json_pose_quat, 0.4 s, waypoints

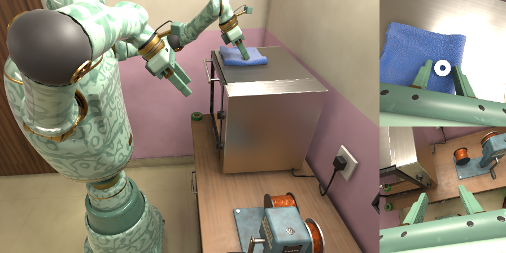R 377 -135 1258, 59 -1 -81, -2 -100 0, 61. L 619 186 1218, 52 0 -85, -1 -100 0, 42. Camera 371 -726 1557, 1 80 -60, 100 -5 -4
{"right": {"position": [0.377, -0.135, 1.258], "rotation": [0.005, 0.950, -0.008, 0.311], "gripper": 0.061}, "left": {"position": [0.619, 0.186, 1.218], "rotation": [0.001, 0.963, -0.004, 0.270], "gripper": 0.042}}

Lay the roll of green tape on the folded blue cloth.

{"left": {"position": [0.577, 0.196, 1.252], "rotation": [0.001, 0.964, -0.007, 0.266], "gripper": 0.059}}
